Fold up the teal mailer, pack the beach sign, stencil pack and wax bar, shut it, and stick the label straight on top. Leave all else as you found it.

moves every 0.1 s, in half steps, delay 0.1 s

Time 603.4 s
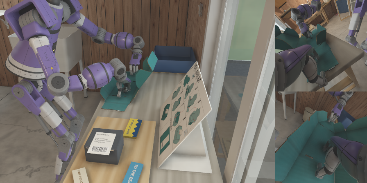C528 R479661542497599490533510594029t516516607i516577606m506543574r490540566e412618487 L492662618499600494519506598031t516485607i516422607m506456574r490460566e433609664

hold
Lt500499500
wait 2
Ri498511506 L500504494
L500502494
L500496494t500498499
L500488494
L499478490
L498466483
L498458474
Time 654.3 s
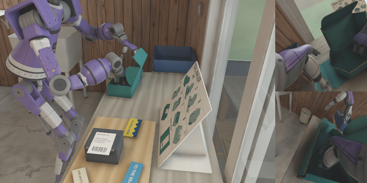C528 R475657554498600492539508592019t515529624i523562625m506565625r490540566e411623494 L488635608497598480405504532096t516516621i524390623m506388623r489455584e415609676

Lr500501495
Ri502520503 Lt499500500
R500522497 Lr500500499
Ri502521503
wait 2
Ri503521503
hold
Ri503522502
Rm499504502
hold
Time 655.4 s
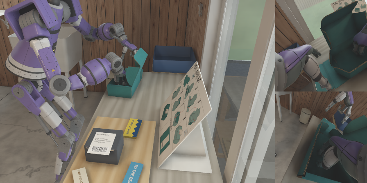C528 R475656554498600492539508592020t515529624i524564625m506565626r490540566e411623494 L488635608497598480405504532096t515512623i523395624m506394625r490460566e415609676

hold
hold
hold
hold
Rm500503502
hold
hold
Ri503520503
Rm501503502
hold
hold
Rm500503501
hold
Ri502520502
Rm500503500
Rm500502500
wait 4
Ri501521501m500499500
hold
L503506497501498499500t500490501i500508501m500505500
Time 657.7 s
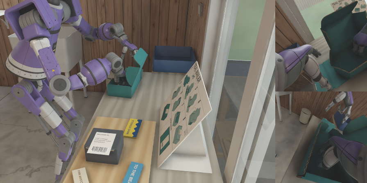C528 R475657554498600492539508592021t515529624i524565625m506566625r490540566e411623494 L488635608497598480405504532096t515512623i523395624m506394625r490460566e415609677

L504520487507494490500t500489502i500509501m500510500
Ri502519503 L508538476513488482500t500492501i501507501m500506500
L511554462520482472500m500505500
Rm500499501 L511556456522482471500i500501500
L505546459515488480500
